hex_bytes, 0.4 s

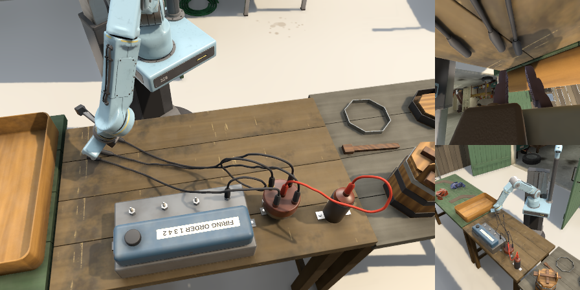R -365 853 612, -51 84 19, -35 0 -93, 28. Base. Camera 923, 0 82 58, 100 0 0

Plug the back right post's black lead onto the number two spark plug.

81F7FB8DF8057968089CE800800800
